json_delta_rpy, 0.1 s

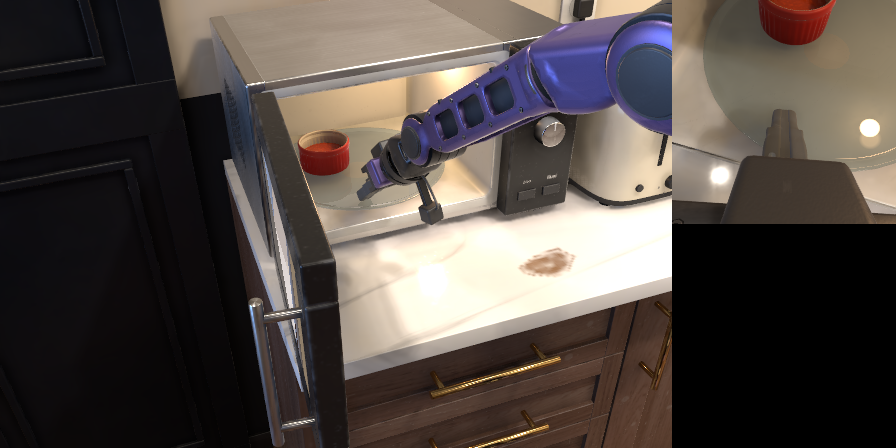R 665 -334 26, 61 -40 -69, -55 -83 0, 0. Camera 263 457 545, 42 -73 -54, -88 -47 -6

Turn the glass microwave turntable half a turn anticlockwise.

{"arm": {"position": {"x": -9.7, "y": -8.9, "z": 0.0}, "rotation": {"roll": 0.1, "pitch": 0.0, "yaw": -1.2}}}
